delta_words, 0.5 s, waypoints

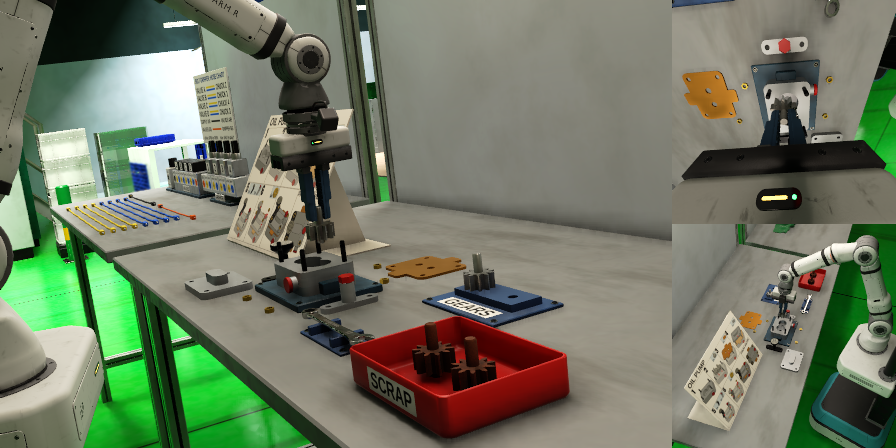R -51 173 1142, -3 100 8, -90 1 -44, 11. Camera 301, -2 17 99, 99 13 0

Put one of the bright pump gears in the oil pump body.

R left 11 down 27 away 8 tipaway 1 close 11
